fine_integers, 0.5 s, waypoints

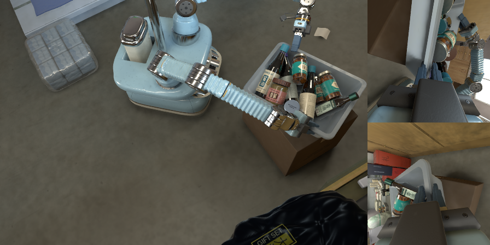R 764 -370 445, 72 28 -64, -28 -72 -64, 22. L 640 12 451, -5 -87 -49, -20 -47 86, 16. Camera 559 -1060 1738, -22 41 -89, 96 27 -11
76351,-37032,44550,-23335,7178,-8969,2228,63984,1170,45129,20690,-2358,669,1588

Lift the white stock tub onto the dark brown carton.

76287,-36997,44740,-23288,7162,-8953,5419,63929,1211,45241,20685,-2349,658,4184
